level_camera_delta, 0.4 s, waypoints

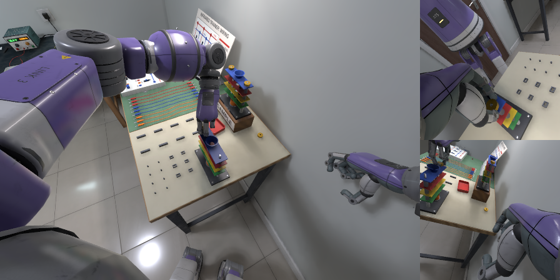R 320 403 152, -17 98 -3, -16 0 99, 30, tips 16 16 107, 16 78 108, 6 44 74, -10 40 66. L -20 438 360, 0 100 -1, 6 1 100, 17, tips 14 -30 124, 24 -61 125, 6 -61 125, -11 -43 55. Base. Camera 605, 0 82 58, 100 0 0

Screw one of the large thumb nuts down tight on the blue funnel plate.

R500500500500500500501t499500500i500500500m500500500r500500500 L499499501501515500485t500492498i499506498m500506498r500500500
